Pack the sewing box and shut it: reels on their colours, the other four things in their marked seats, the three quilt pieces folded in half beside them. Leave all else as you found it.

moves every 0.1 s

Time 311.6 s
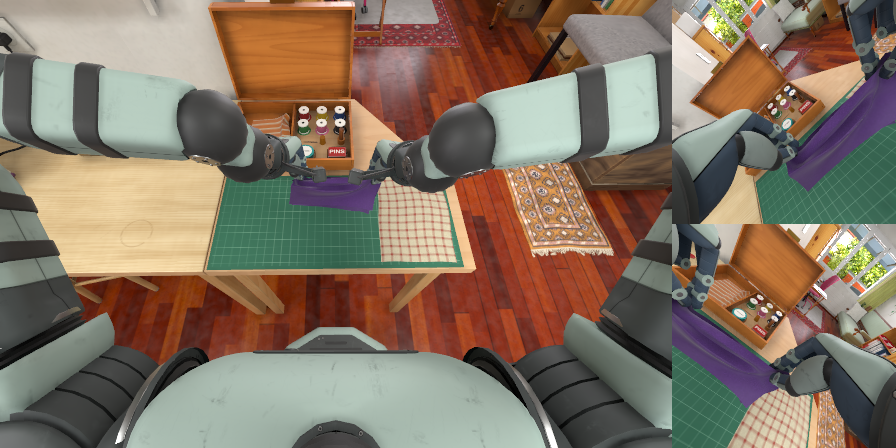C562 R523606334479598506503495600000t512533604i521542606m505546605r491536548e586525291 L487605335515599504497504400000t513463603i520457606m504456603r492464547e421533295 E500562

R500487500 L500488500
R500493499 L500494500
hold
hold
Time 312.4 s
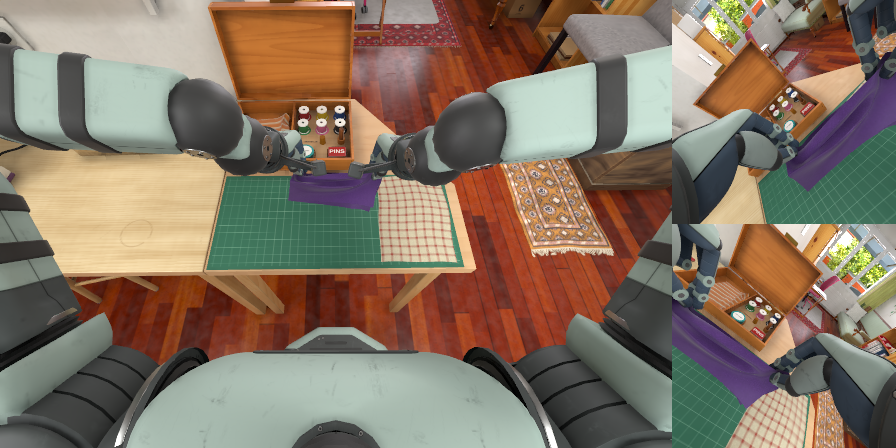C562 R523603334480598505503495600000t512533604i521542606m505546605r491536548e587524290 L487602335515599504497504400000t513463603i520457606m504456603r492464547e421531293 E500562

hold
hold
hold
hold
hold
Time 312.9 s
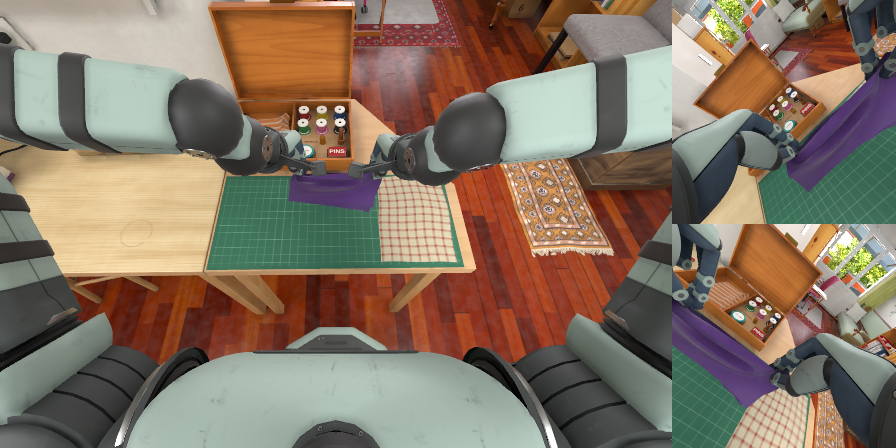C562 R523603334480598505503495600000t512533604i521542606m505546605r491536548e587524290 L487602335515599503497504400000t513463603i520457606m504456603r492464547e421531293 E500562

B501500502
B503499511
L499499499 B507497524
B512496538
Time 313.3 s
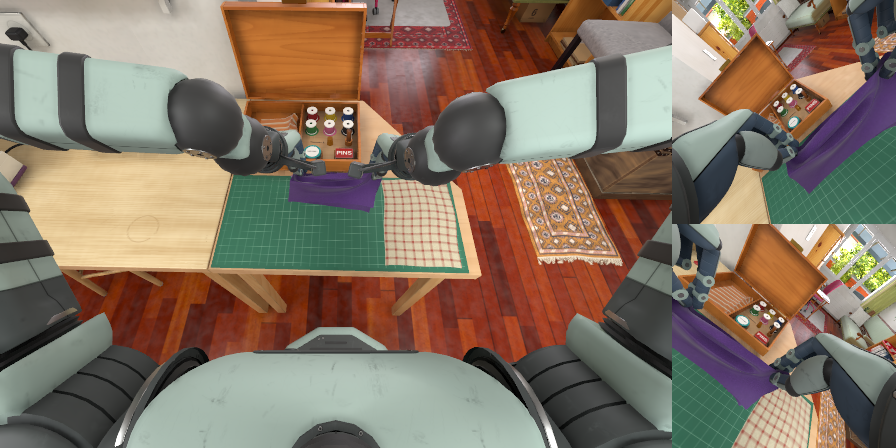C562 R523603334480598506503495600000t512533604i521542606m505546605r491536548e588524289 L487602335515599504497504400000t513463603i520457606m504456603r492464547e421531294 E500562

B516495550
B519495560
B521494568
B523494573
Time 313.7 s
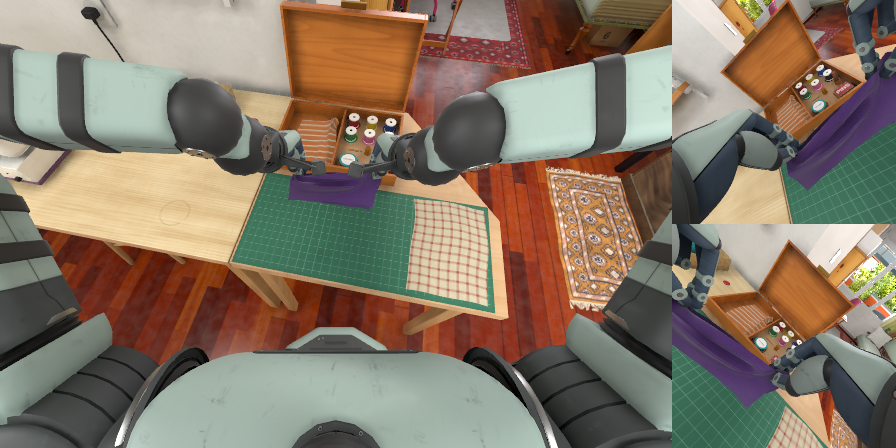C562 R523603334480598505503495600000t512533604i521542606m505546605r491536548e588524286 L487602335515599503497504400000t513463603i520456606m504456603r492464547e422531294 E500562

B524493574
B523494572
B521494568
B519495561
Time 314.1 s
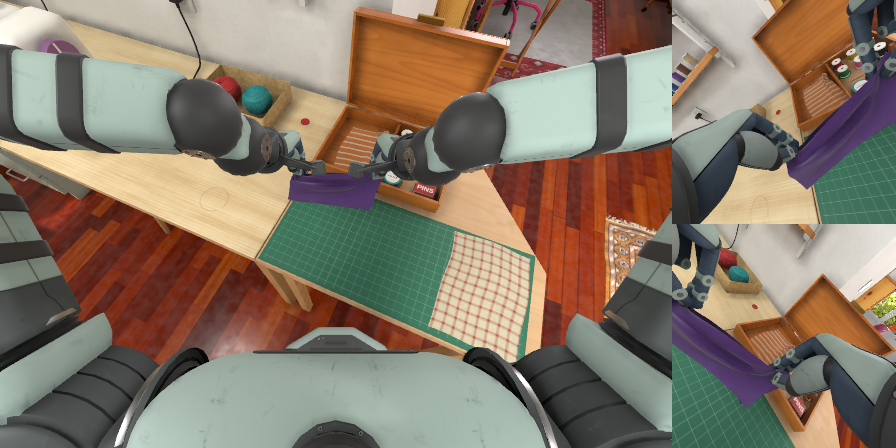C562 R523603333480598505503495600000t512533604i521542606m505546605r491536548e588524286 L487602335515599503497504400000t513464603i520456606m504457603r492464547e422531293 E500562

B516495551
B512496539
B507497525
B503499511
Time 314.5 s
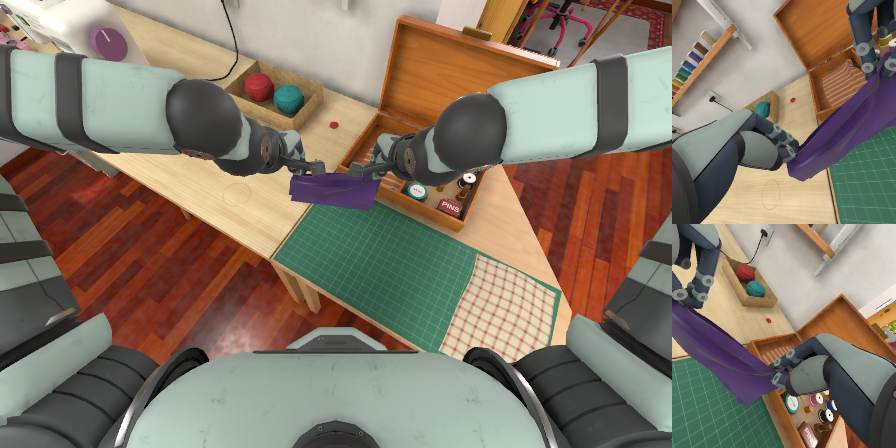C562 R523603333480598505503495600000t512533604i521542606m505546605r491536548e587524289 L487602335516599503497504400000t513464603i520456606m504457603r492464547e421531292 E500562

hold
hold
hold
hold
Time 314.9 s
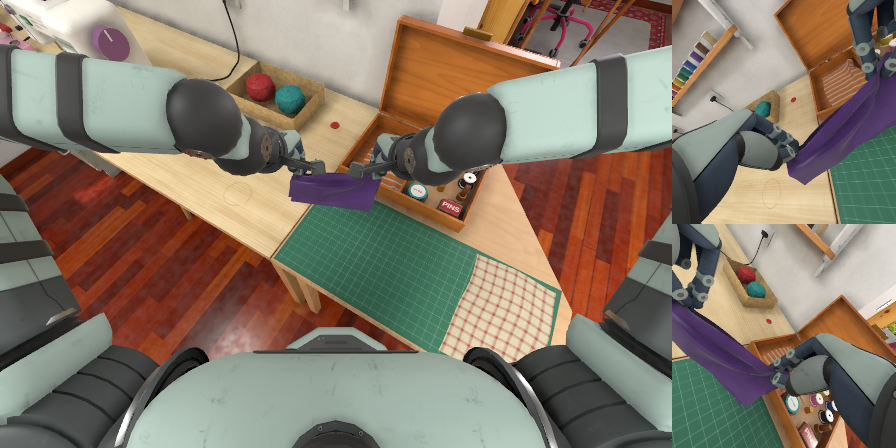C562 R523603334480598505503495600000t512533604i521542606m505546605r491536548e587524290 L487602335515599504497504400000t513464603i520456606m504457603r492464547e421531293 E500562

hold
hold
hold
hold
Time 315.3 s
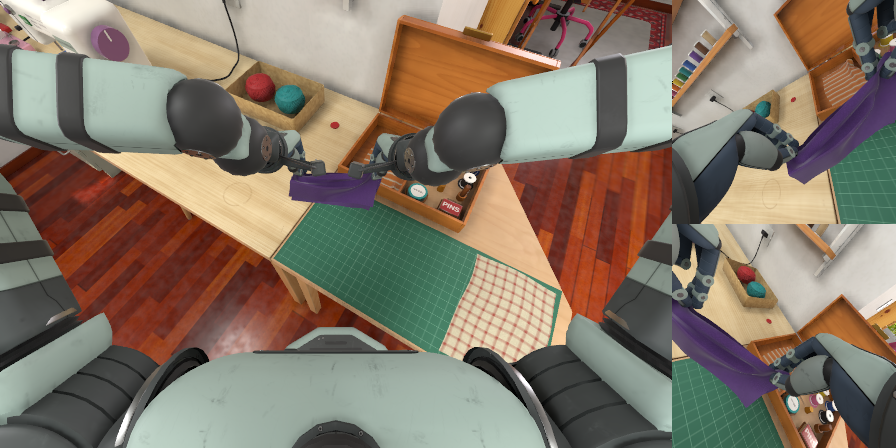C562 R523603334480598505503495600000t512533604i521542606m505546605r491536548e587524290 L487602335515599503497504400000t513464603i520456606m504457603r492464547e421531293 E500562

R502499503501498500500 L503499501500499500500
R505499509501496499500 L506499503500498499500
R510500515501495499500 L509500505501497499500
R512500519501493499500 L512501507501496498500
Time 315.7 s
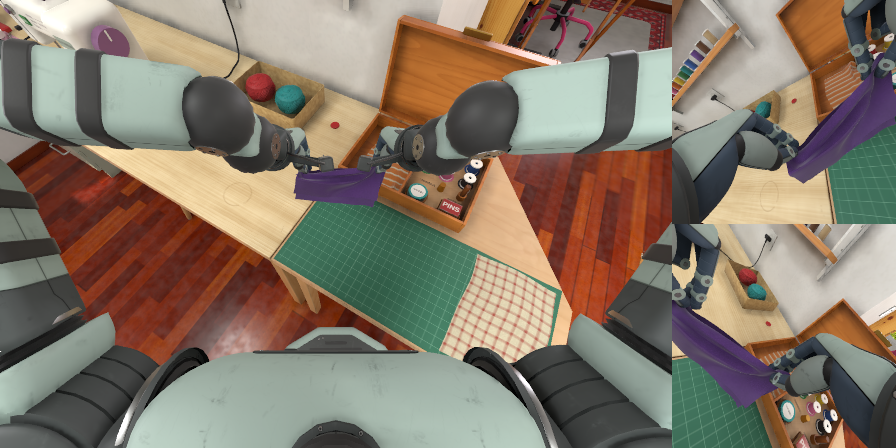C562 R526603339480598505497494600000t512533604i521542606m505546605r491536548e591526290 L490602337517598505501505400000t513464603i520456606m504457603r492464547e424531294 E500562

R514500523502491498500 L515501509500495498500
R514499525502490498500 L516500510501494498500
R514499526502490498500 L516500510501494497500
R513499526503490498500 L517500510501494497500
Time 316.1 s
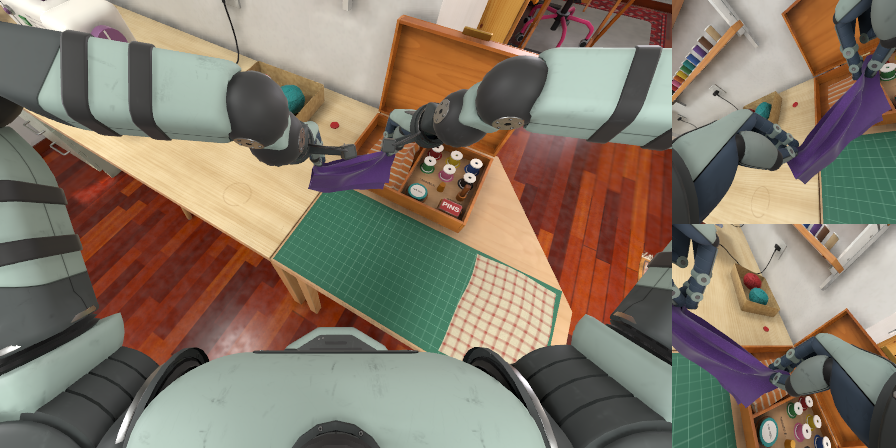C562 R531603348482598505484492598000t511534604i521542605m505546605r491536548e598533289 L496603341519598506508505400000t513464603i520456606m504457603r492464547e431531297 E500562

R512500526503490498500 L517500510501494497500
R513500526502490498500 L518500511501494497500
R512499526502490498500 L518500511501495498500
R512499526503491498500 L518500511500495498500
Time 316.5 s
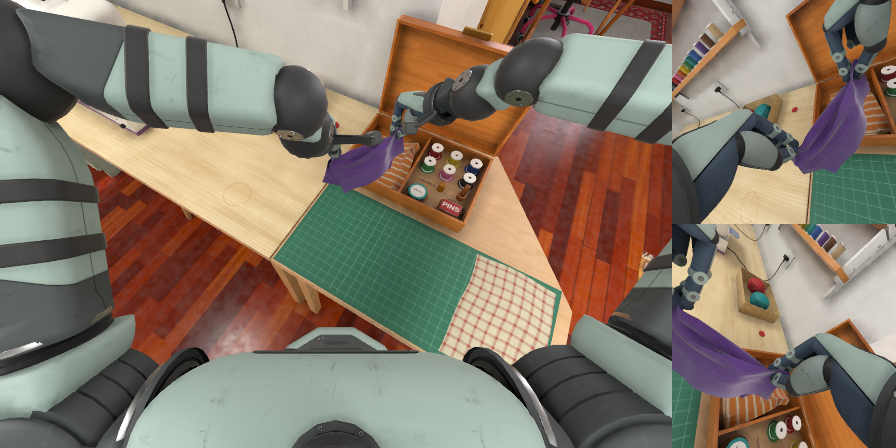C562 R538603362485599506468489594000t511534604i521542605m505546605r491536548e601537290 L505603347523597509518505402000t513464603i520456606m504457603r492464547e441531300 E500562

R511499525503491498500 L518500511500494497500
R511499525503490498500 L518501511501494497500
R511499525503490498500t502507498e496511510 L518501511501494497500
R510500525502490498500 L519500511501494497500
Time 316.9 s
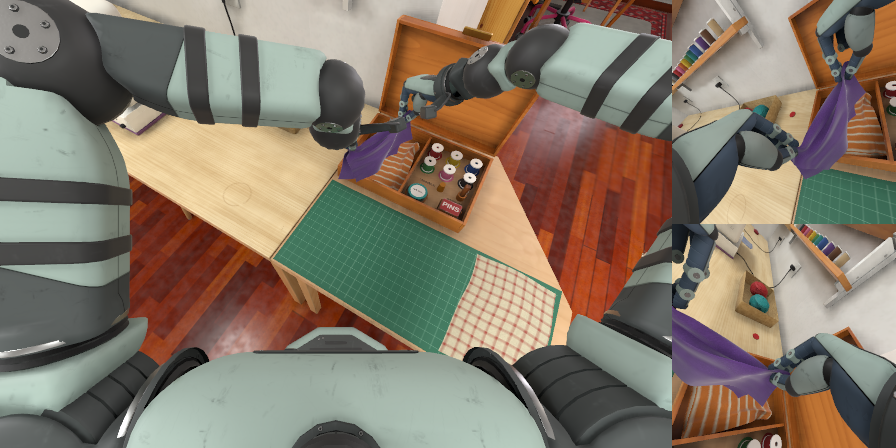C562 R543604373487599508454487588000t511533604i521542605m505546605r491536548e601540292 L513603353526596512527505404000t513464603i520456606m504457603r492464547e451533302 E500562

R509500524502490498500t502509497i497494497m500496498 L520500511501494498500e523510505
R509499524503491497500t502508498i498495498m500497499r500500499 L519500512501494498500e524511504
R509499524503491497500t502509497i498494497m500496498 L520500512501494497500
R509499524502490498500t503510496i498493497 L520500512501495497500
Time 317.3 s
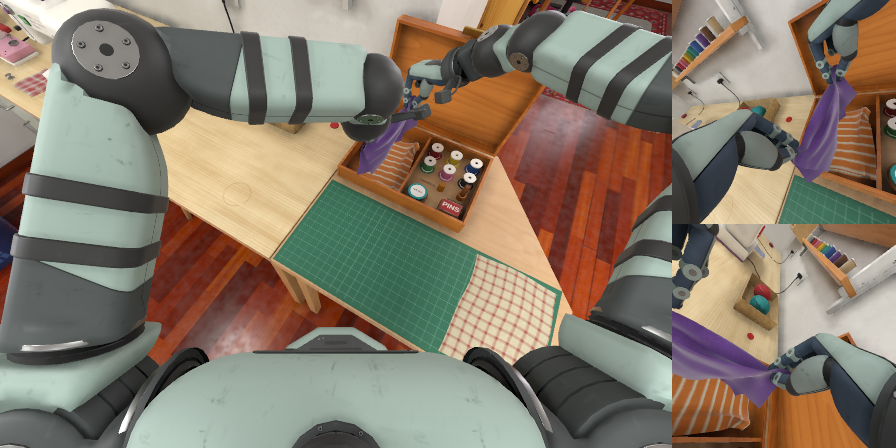C562 R547604384489599509441486580000t511534604i521542605m505546605r491536547e596543297 L522604358528595515536504407000t513464603i520456606m504457603r492464547e461536303 E500562

R509500523502491498500t503512496i497492497m500494497 L520500512501495497500
R508500521502492498500t503513495i497491497 L519500512501495498500
R506499518502492498500t503515494i497490496m500493496 L516500510501495498500
R505499514502493499500 L513499508501496498500
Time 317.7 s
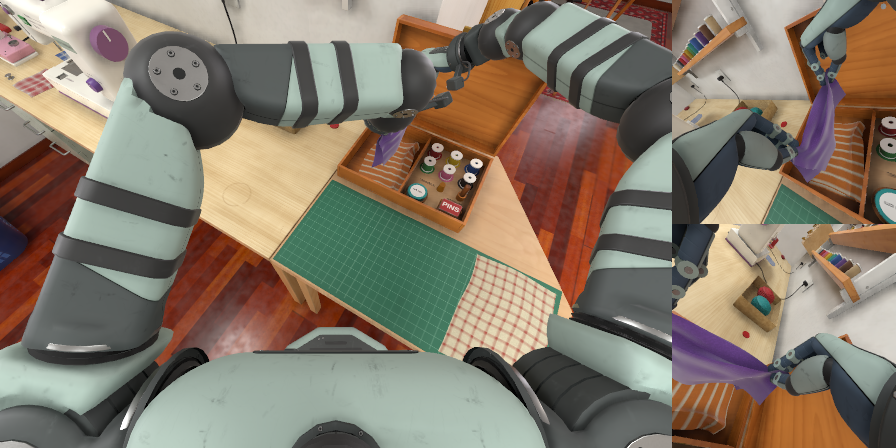C562 R551604393491599510431486571000t511534604i522540605m505546605r491536547e588547303 L530604364530594518542504410000t513464603i520456606m504457603r492464547e472540302 E500562

R503499510502496499500t503516494i496491496m500492496 L510499506501497498500
R502499507501497499500t503514495i496493497m499493497 L507500503
R501499503t502509497i497495498m499496498 L503500501
Rt503507498i497496499m499496499
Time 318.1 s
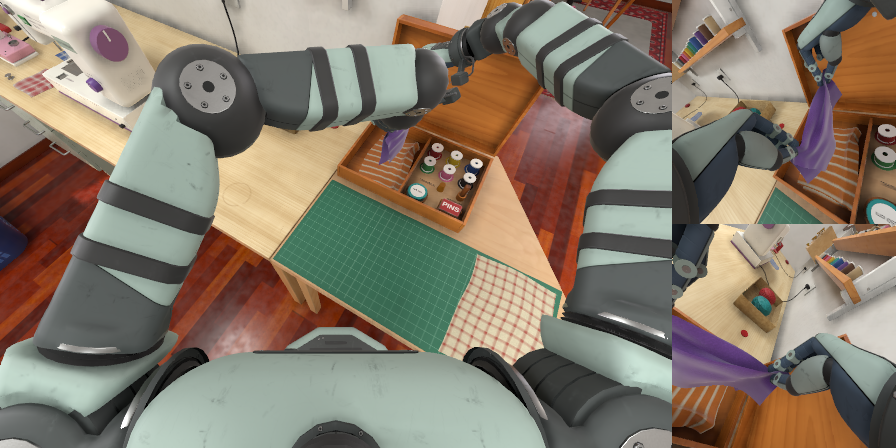C562 R552604396491599511428486568000t510534604i521540605m505545605r491536547e584549305 L533604366531593519544504410000t513464603i520456606m504457603r492464547e477542302 E500562

R499499499
Rr500500501
hold
Ri499494498
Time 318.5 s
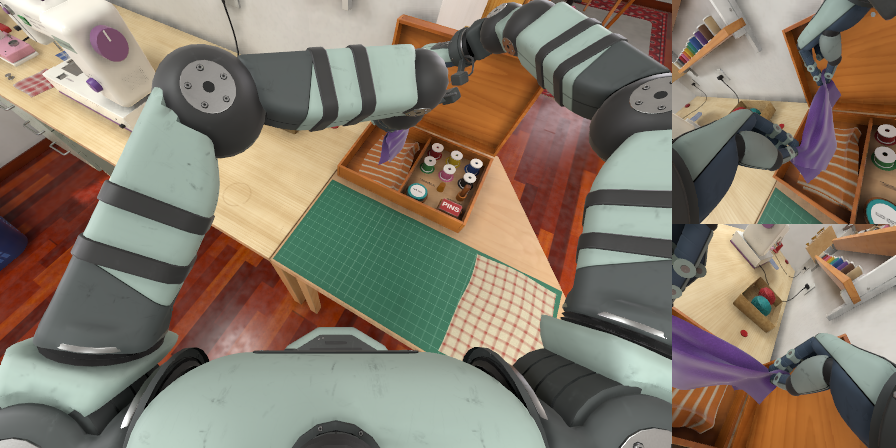C562 R552604397491599511428486568000t510534604i520541605m505545606r491536547e584549305 L533604366531593519544504410000t513464603i520456606m504457603r492464547e477542302 E500562

hold
hold
Rt503508498
hold
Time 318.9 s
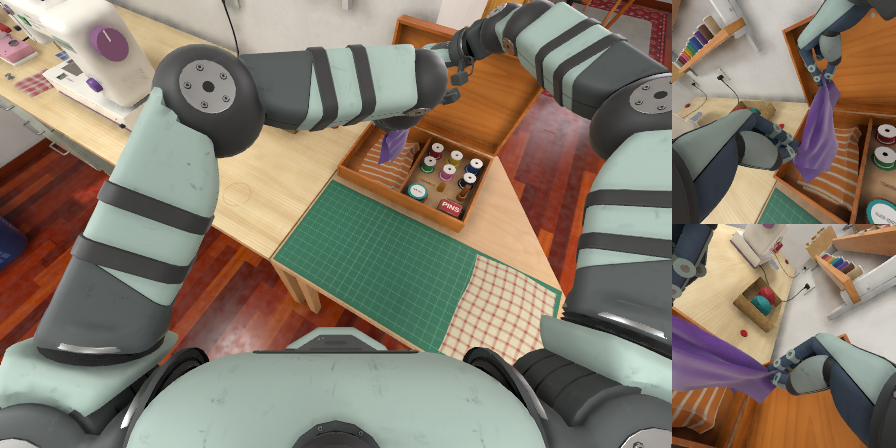C562 R552604397491599511428486568000t511533604i521541605m505545606r491536548e584549305 L533604366531593519544504410000t513464603i520456606m504457603r492464547e477542302 E500562

L497499498500499500500
R498498498m500496498
hold
R499499498
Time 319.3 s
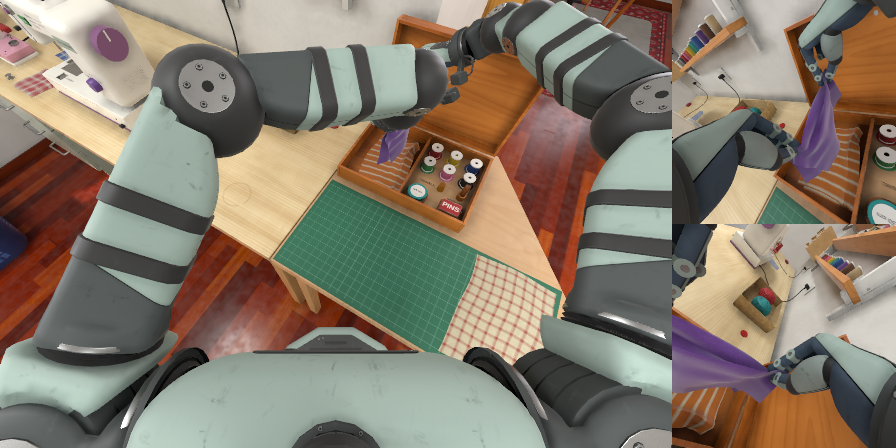C562 R552604396491599511428486568000t511534604i521541605m505545606r491536548e584549305 L533604366530593519545504411000t513464603i520456606m504457603r492464547e477541302 E500562

hold
L499499499
hold
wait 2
R503504496 L502504496
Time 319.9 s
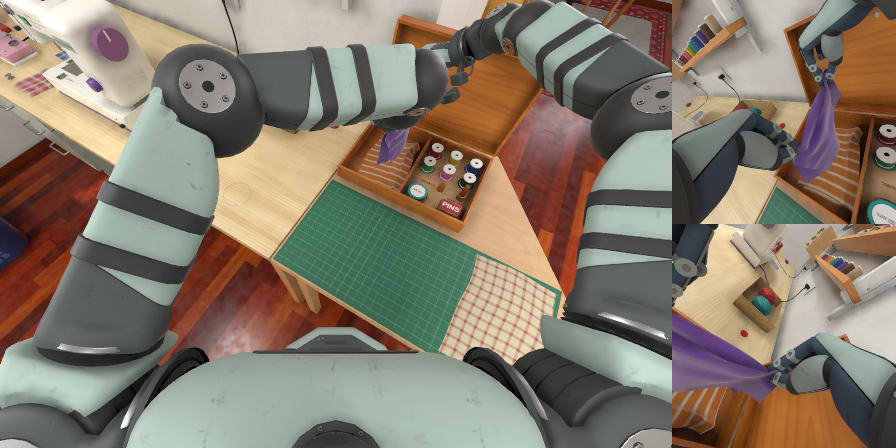C562 R552604396491599511428486568000t511534604i521541605m505545606r491536548e584549305 L533604366530593519545504411000t513464603i520456606m504457603r492464547e477541302 E500562

R507509493 L506508494
R509512493 L508510493
R508512493 L507510493
R506512494 L506509494
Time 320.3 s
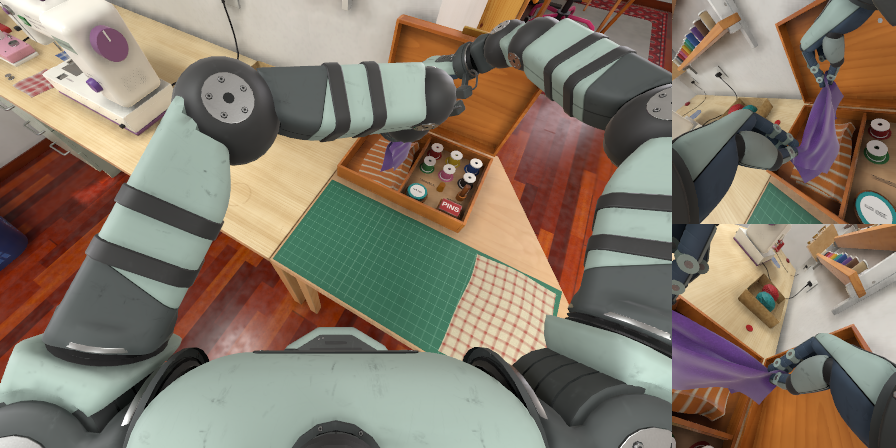C562 R556610394491599511428486568000t511534604i521541605m505545606r491536548e588550304 L536609363530593519545504411000t513464603i520456606m504457603r492464547e479544302 E500562

R505511494 L505508494
R505512494 L506508494
R505512495 L506507494
R503513496 L506506495
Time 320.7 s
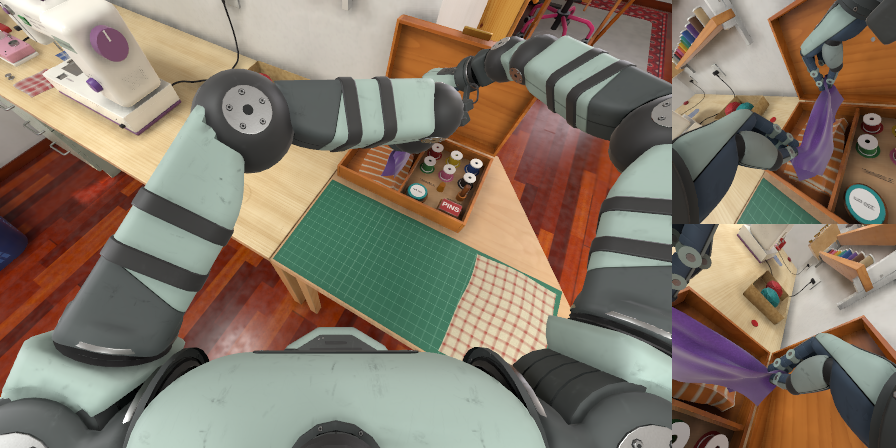C562 R558615392491599511428486568000t511534604i521541605m505545606r491536548e591553303 L539612362530593519545504411000t513464603i520456606m504457603r492464547e483546301 E500562

R501513496 L504505495
R496513498 L502503496
R492512501 L501501497
R489511502
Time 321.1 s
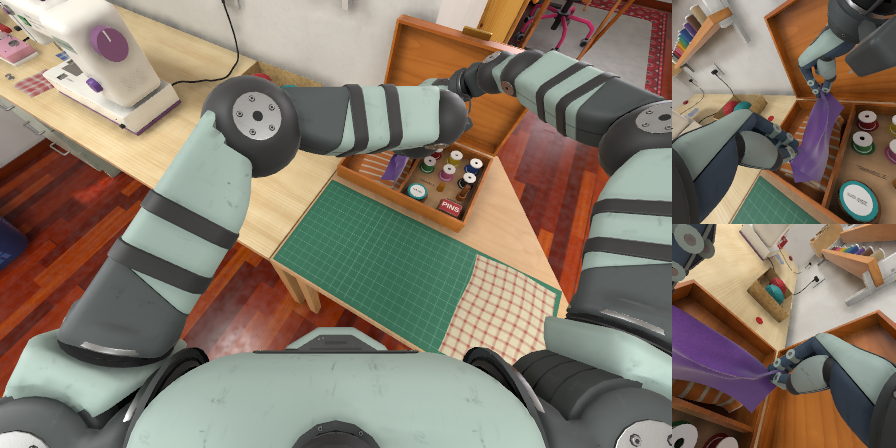C562 R556621392491599511428486568000t511534604i521541605m505545606r491536548e591555304 L541614361530593519545504411000t513464603i520456606m504457603r492464547e484547301 E500562

R489511501t502509497 L499500499
R493509499 L499500498
R497508497 L499500498
R499507497 L499500498
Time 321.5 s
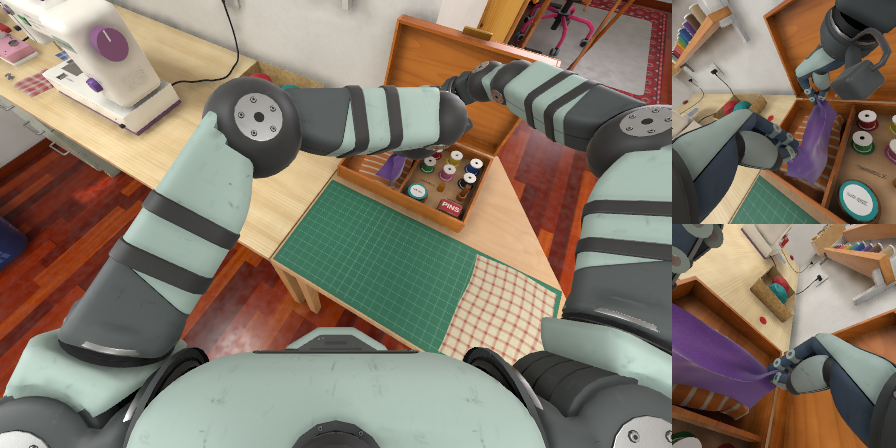C562 R554626392491599511428486568000t511534604i521541605m505545606r491536548e590558305 L541614361530593519545504411000t513464603i520456606m504457603r492464547e485548301 E500562

R500506496i497494498
R501505496t503511496i497493497m500494497 L499500498
R501504496t503513496r500500499
R501503496t503514495i496492497m500493497 L499500499
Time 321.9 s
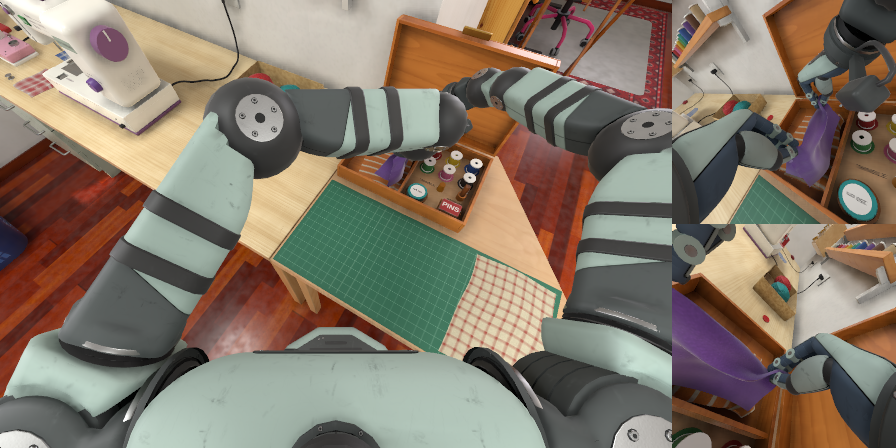C562 R555628391491599511428486568000t511534604i522540605m506545606r491536547e591559305 L541615361530593519545504411000t513464603i520456606m504457603r492464547e485548301 E500562

Rt503513496i496493497m499494497
Rt502508498i497494498m499495498
hold
Rt503509497r500500501
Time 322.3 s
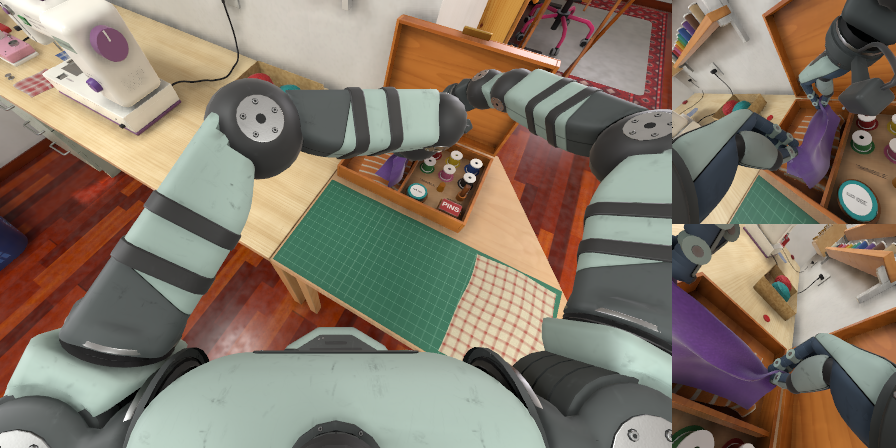C562 R555628391491599511428486568000t510534605i521541605m505545606r491536547e592559304 L541615361530593519545504411000t513464603i520456606m504457603r492464547e485548301 E500562

R499499499
hold
hold
R499499499
R500497500 L499500498
